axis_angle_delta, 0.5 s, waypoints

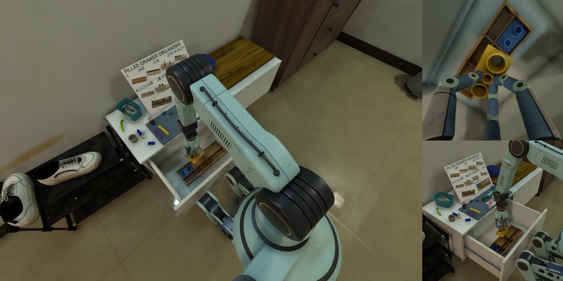R 426 -29 164, -11 4 -99, 98 14 -11, 9, tips 0 -27 146, 6 4 145, -2 2 144. Base. Camera 72 167 1051, 34 -32 -89, -68 -73 0

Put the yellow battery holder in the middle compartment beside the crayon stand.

position: 0.0 0.0 -7.7; rotation: -0.01 0.03 -1.00 7.9; gripper: 0.7; thumb: 0.0 1.7 -0.7; index: -1.2 -1.2 -0.9; middle: 1.2 -1.2 -1.1
base: 0.0 0.0 0.0
